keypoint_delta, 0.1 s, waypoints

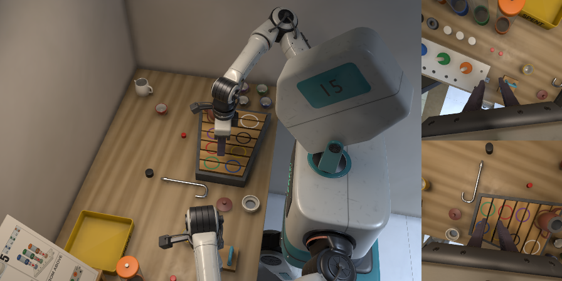R 28 1047 816, -3 100 1, 6 -1 100, 33. L -22 1021 401, 0 100 0, -34 0 94, 41. Base. Camera 1159, 0 78 63, 100 1 0

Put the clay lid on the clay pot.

R502506453495500497491501498 L499500499502500502502500501 B500500501
